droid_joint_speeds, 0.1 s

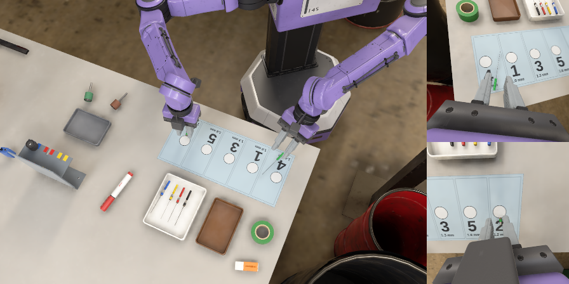R joints 109 100 82 109 -55 -117 75, 406 -526 49, 12 -6 -99, -46 -89 0, 22. L joints 107 -15 72 62 91 50 7, 530 -268 53, 32 -51 -80, -84 -54 0, 28. Torso joints 585. Camera 914 -465 1152, -38 1 -92, 21 98 -7

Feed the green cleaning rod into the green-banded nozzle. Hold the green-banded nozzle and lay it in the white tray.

[0.00, 0.01, 0.00, 0.00, 0.00, 0.00, -0.01, 0.76, 0.00, -0.01, 0.00, 0.00, 0.00, 0.00, 0.01, 0.71, 0.000]
